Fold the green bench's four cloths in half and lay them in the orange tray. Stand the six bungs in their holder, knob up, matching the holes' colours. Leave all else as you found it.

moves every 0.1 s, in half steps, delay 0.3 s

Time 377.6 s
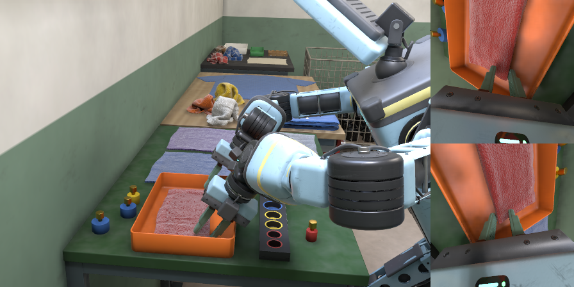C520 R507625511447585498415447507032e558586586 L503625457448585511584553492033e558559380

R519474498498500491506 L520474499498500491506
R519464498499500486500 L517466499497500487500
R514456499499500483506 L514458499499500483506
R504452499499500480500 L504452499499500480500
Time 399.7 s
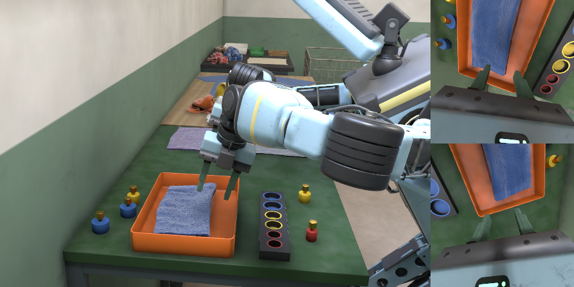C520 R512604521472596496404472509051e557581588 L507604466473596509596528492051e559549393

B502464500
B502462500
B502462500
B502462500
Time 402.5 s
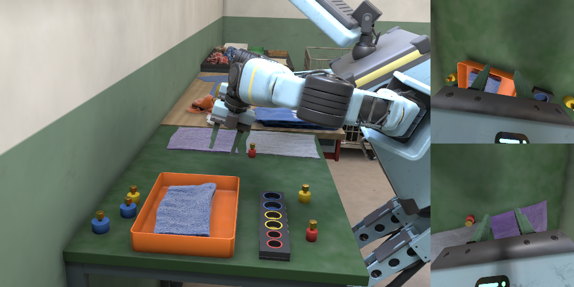C520 R518604589474596495404474509051e564582653 L513604535475596509596526491051e562548459

R483502588498500491500e521488558 L483502588499502493500
R485504587498500491500 L483502588499502493500
R483502588501500492500e522486547 L482502586501500492500
R483504588501500492500e522476547 L482504586500500490500
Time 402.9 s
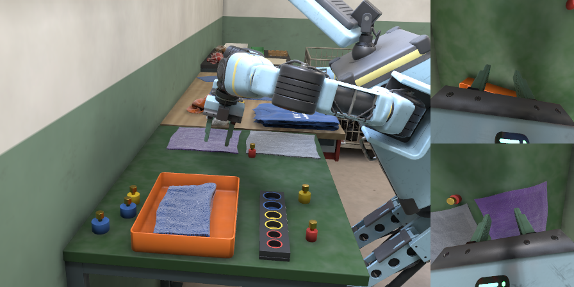C520 R515605608480598495402481510051e568579667 L509605554482598508598518491051e552546476

R483502588498502491500e521480542 L482502586499500493500
R484502589498502491500 L483504588499502493500
R486502588501500492500 L483502588501502492500
R485502587501500492500 L482504586500500490500
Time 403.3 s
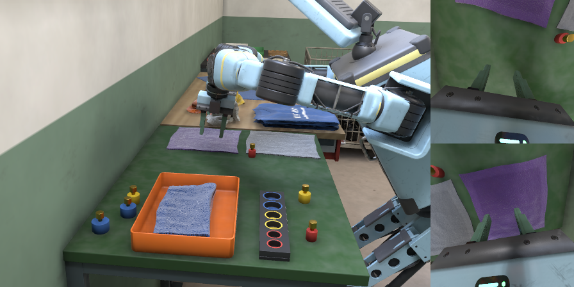C520 R511606627487599494401487510051e572576677 L506606572489599507599512491051e545547495

R484506582498500491500 L482506583499500493500
R484514577499500493500 L483514578499500493500
R488534558501500494500 L486534560501500494500
R490552542501502494500 L488552540500500497500
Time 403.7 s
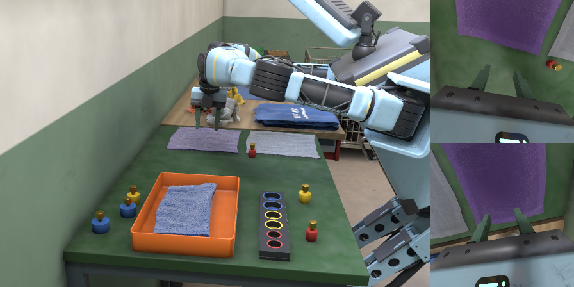C520 R508606646494600494401494510051e576575683 L502606591496600507599505490051e543550517

R490564523 L488562520499500498500
R493564511e504522502 L490564510
R495552504 L495554504502500499500
R498536504500500500500 L497536502
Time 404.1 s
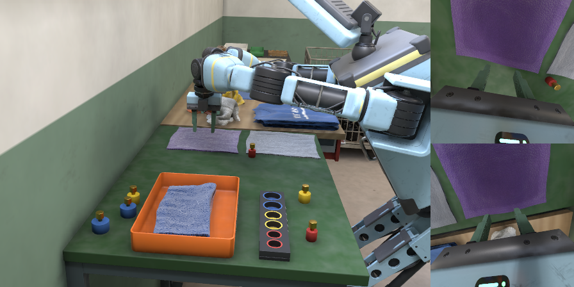C520 R506614658498600493401499511051e577577685 L500615603500600506599501490051e545557535

R498518501 L498518501
R500506500
hold
hold
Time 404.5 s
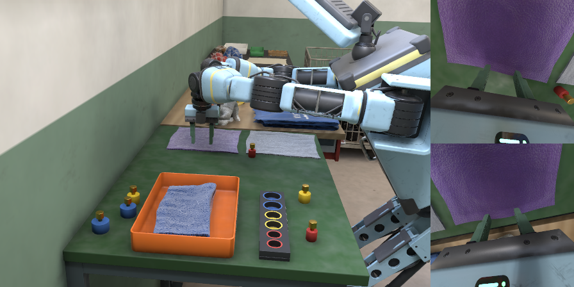C520 R505624659499600493401499511051e578581685 L499625604501600507599500490051e545564538

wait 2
R500504500 L499504498
R501508502 L499508498
R501512502 L500514500
R501514502 L498514501
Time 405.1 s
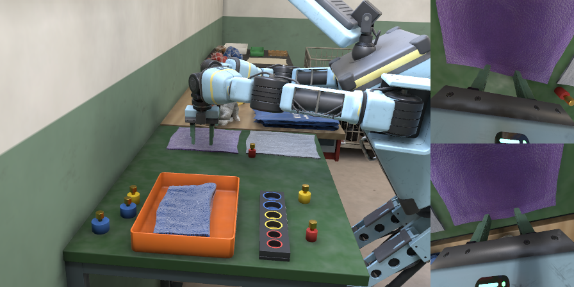C520 R505625659498600493401499511051e578581685 L499625604501600507599500490051e545564539

R501514502 L498514501
R500514500 L500514500
R500510500 L502512499
R500508500 L500508500
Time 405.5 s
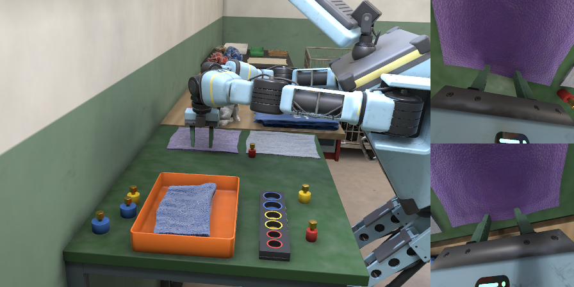C520 R505627659499600493401499511051e579582685 L498627604501600507599500490051e545565539

hold
L500500500500500500497
hold
hold
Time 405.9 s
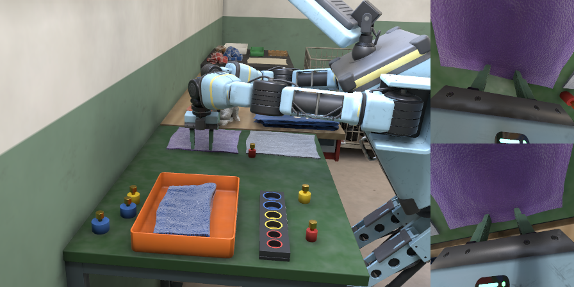C520 R505629659499600493401499511051e579584685 L498630604501600507599500490051e545567539

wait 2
R500502500 L500502500
R500504500 L500504500500500500503
R500506500 L501506502
R500508500 L501508502
R499508498500500500497
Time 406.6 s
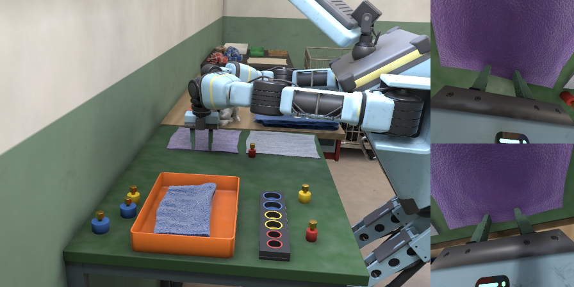C520 R505629659498600493401499511051e579584685 L499630604501600507599500490048e545567539

R499508498
hold
R500508500
R500508500500500500495 L501508502499500498493
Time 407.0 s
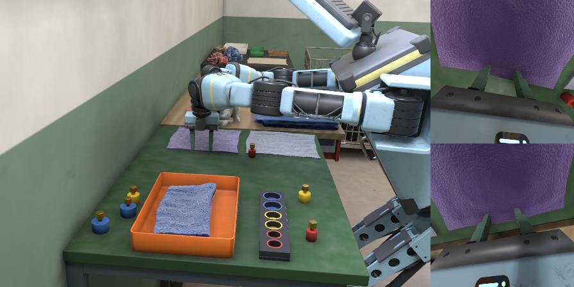C520 R505630659498600493401499511048e579584685 L499630604500600507599500490050e545567539

hold
hold
hold
R497508500500500500493 L500506500500500500493
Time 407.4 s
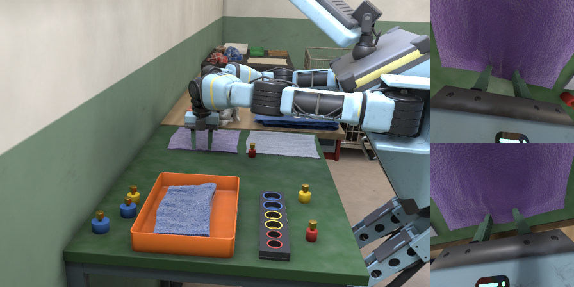C520 R505630659499600493401499511044e579584685 L499630604500600507599500490044e545567539

hold
L498508501
hold
R497506500500500500493 L498508501500500500493
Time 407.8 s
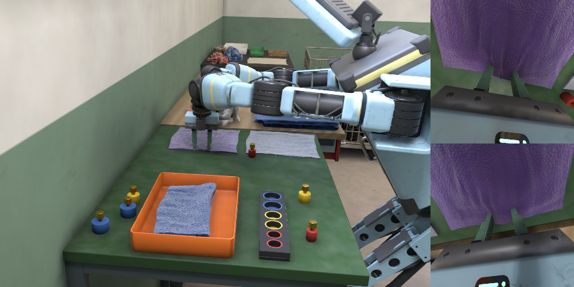C520 R505630659499600493401500511038e579584685 L499630604500600507599500490038e545567539

hold
R497508500 L500506500
hold
R500508500498500501494 L498508501500500500493
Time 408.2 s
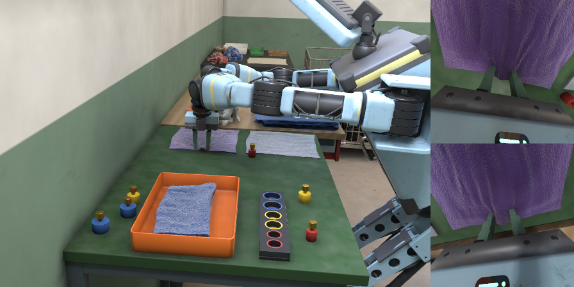C520 R505630659499600494401500511031e579584684 L499630604500600507599501490032e545567539

hold
R498508501500500500500
hold
R497508500500500500493 L500508500499500498494
